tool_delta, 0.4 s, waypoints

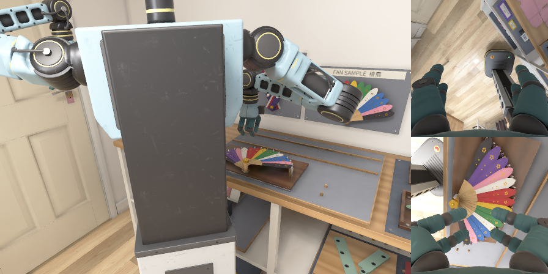R 148 397 916, 0 100 0, 41 0 91, 32, tips 19 -24 109, 19 24 109, -19 24 109, -19 -24 109. L -449 156 874, 0 100 0, 99 0 16, 112, tips 19 66 131, 19 -66 131, -19 -66 131, -19 66 131. Base. Camera 1322, -2 40 92, 100 5 0

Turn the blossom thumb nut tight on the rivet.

done
